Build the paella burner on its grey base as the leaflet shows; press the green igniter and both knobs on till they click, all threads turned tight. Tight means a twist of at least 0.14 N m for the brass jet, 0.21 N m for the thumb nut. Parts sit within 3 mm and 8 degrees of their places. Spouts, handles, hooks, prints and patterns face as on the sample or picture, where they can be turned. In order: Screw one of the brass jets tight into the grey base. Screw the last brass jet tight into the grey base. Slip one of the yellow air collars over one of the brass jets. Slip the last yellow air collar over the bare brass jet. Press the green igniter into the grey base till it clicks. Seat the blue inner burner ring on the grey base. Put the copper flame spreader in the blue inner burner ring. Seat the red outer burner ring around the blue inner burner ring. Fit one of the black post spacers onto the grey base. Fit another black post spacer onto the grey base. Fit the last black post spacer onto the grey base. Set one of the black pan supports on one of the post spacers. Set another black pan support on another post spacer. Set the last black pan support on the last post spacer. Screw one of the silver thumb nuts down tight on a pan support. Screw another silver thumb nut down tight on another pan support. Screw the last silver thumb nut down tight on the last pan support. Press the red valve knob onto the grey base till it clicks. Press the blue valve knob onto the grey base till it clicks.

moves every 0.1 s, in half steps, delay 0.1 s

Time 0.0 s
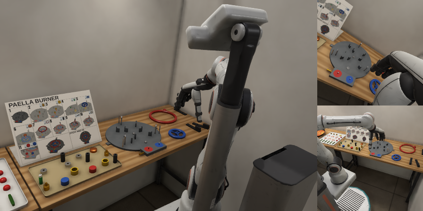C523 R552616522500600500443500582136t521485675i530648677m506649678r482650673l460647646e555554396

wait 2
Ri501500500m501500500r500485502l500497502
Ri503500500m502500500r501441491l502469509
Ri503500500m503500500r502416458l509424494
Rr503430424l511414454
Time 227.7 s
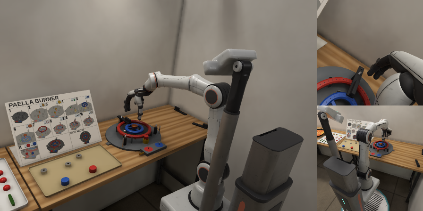C523 R485658592497600502437496578099t521508677i534626678m509629678r486557594l470556585e575580489

R605498526504528502500t500510500i500488500m500488500
R609498530504530500500t500509500i500488500m500488500
R605498528504530500500t500509500i500488500m500488500
R607500530504530500500t500509500i500488500m500488500
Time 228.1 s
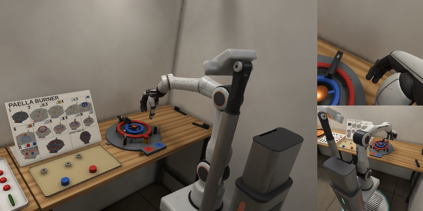C523 R507657598496600505455493589070t521522677i534611678m509614678r486557594l470556585e582578482

R605500528504530500500t500509500i500487500m500488500
R607498528504530498500t500509500i500487500m500488500
R605498528504530498500t500510500i500487500m500487500
R607498530506530497500t500510500i500494500m500488500
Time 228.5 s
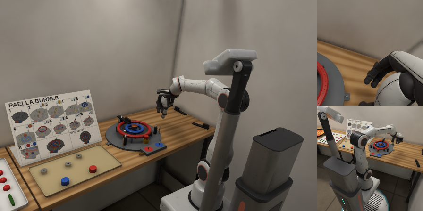C523 R530657604496600509476491597043t521533677i534595678m509598678r486557594l470556585e586578475

R607500530506530497500t500510500i500495500m500494500
R607498528506530497500t500504500m500496500
R607500530504530498500i500499500m500499500
R607498530504530496500t500505499i499497499m500496499r500501499l500500499
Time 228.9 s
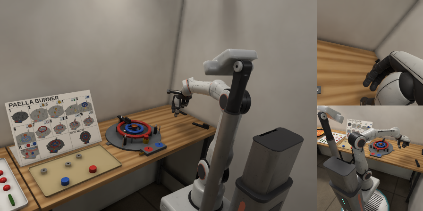C523 R555657612498599513500487599025t521542677i534588678m509589678r486557594l470556585e586578472

R607500530504532496500t500503500i500500499m500499500r500501500l500499500
R607498530506532495500t500502500l500499500
R607500530506530495500i500501500m500501500r500500501l500500501
R603498529506530495500
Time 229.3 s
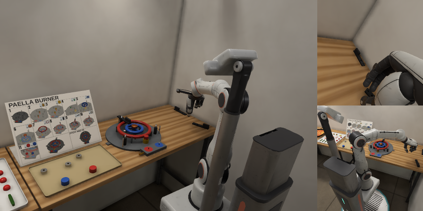C523 R576658617501599515520485597021t521545677i534588677m509587678r486557594l470555585e586578473

R603498529506530495500
R601502529504530496500
R595512527504528496500
R576526523504522496500
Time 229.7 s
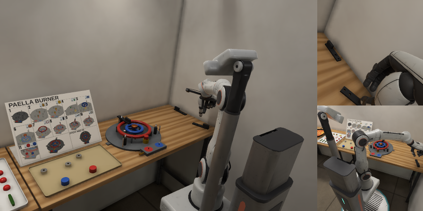C523 R598658623506598517540482590022t521545677i533588678m509588678r486557594l469555585e585578479

R552546515504516496500
R527554508
R510548503
R502528500502502498500
